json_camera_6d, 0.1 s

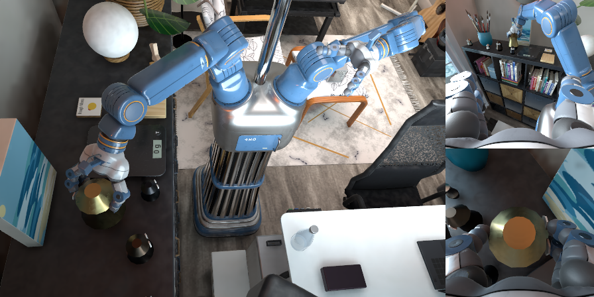R -286 98 733, -39 87 31, -88 -45 16, 79, tips 0 -53 116, 15 48 117, -16 49 117. L 317 -222 895, -90 42 -13, -44 -82 35, 115, tips 0 72 116, 15 -71 117, -15 -71 117. Camera 2295, 10 -51 -85
{"right": {"position": [-0.286, 0.098, 0.733], "rotation": [-0.277, 0.209, -0.938, -0.880, -0.448, 0.160], "gripper": 0.079, "thumb": [0.000, -0.053, 0.116], "index": [0.015, 0.048, 0.117], "middle": [-0.016, 0.049, 0.117]}, "left": {"position": [0.317, -0.222, 0.895], "rotation": [-0.042, -0.376, -0.926, -0.443, -0.823, 0.355], "gripper": 0.115, "thumb": [0.000, 0.072, 0.116], "index": [0.015, -0.071, 0.117], "middle": [-0.015, -0.071, 0.117]}}

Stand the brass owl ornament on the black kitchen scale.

{"right": {"position": [-0.285, 0.088, 0.718], "rotation": [-0.278, 0.208, -0.938, -0.879, -0.448, 0.161], "gripper": 0.064, "thumb": [0.000, -0.017, 0.107], "index": [0.015, 0.019, 0.111], "middle": [-0.015, 0.019, 0.111]}, "left": {"position": [0.316, -0.223, 0.895], "rotation": [-0.042, -0.376, -0.926, -0.443, -0.823, 0.355], "gripper": 0.115, "thumb": [0.000, 0.072, 0.116], "index": [0.015, -0.071, 0.117], "middle": [-0.015, -0.071, 0.117]}}
